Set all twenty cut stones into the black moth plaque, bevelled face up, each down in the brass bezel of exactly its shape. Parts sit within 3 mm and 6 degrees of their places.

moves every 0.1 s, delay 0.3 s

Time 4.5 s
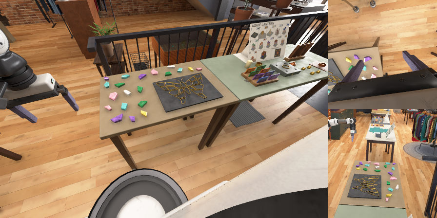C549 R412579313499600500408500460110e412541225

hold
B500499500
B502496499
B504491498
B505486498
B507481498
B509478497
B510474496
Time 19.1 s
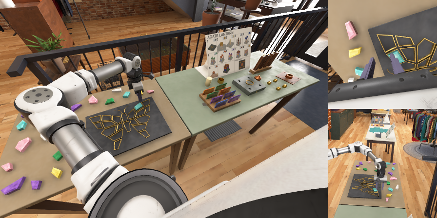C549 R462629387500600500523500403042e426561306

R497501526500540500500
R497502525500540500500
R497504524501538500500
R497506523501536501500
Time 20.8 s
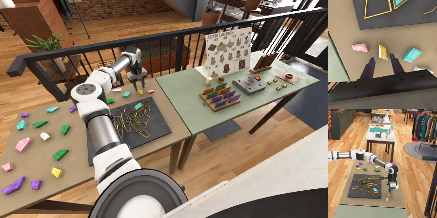C549 R459635409500600500416500446042e440571321

hold
hold
R500500500500500500469
hold
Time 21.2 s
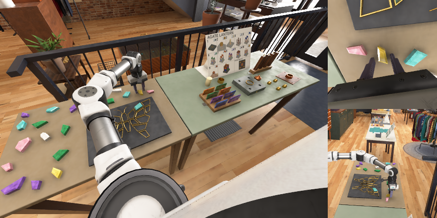C549 R459639409500600500416500447042e440573321

hold
hold
hold
hold
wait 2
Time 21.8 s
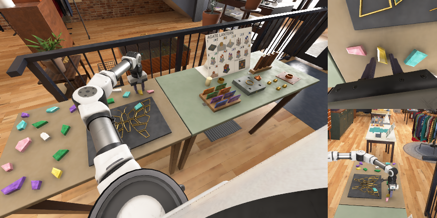C549 R459639409500600500416500447025e440573321

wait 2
R500491500
R500483499
R496478494500499500500
R490479486499498500500
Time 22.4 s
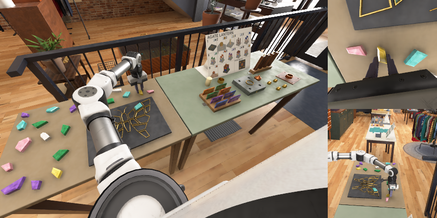C549 R459638409500600500416500447023e440572321

R479483473499497500500
R472488461500496500500
R467494454500495499500
R466498452499494499500
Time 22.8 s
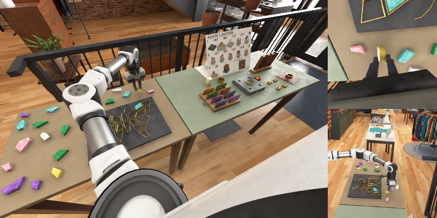C549 R454629403500600500417500444023e434567315

R465501452499494499500
R466501452499495500500
R465500451500495500500
R465500451500494500500
